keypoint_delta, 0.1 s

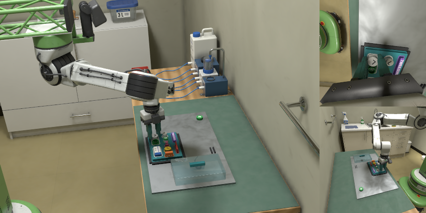R -91 1015 1626, 0 100 0, 91 0 41, 29. Base. Camera 1861, -3 47 88, 100 7 0

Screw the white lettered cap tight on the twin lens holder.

R502501500501500524498500477 B500500500
